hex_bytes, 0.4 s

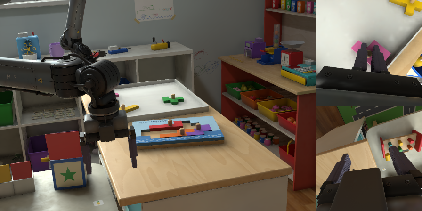R -132 427 895, 3 100 4, -99 3 -14, 94. L -239 484 1748, 56 69 -45, -62 0 -78, 15. Base. Camera 522, -2 31 95, 100 5 0

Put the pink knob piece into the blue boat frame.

80080080080080080000082E7FF7D5800800800FEF800800800
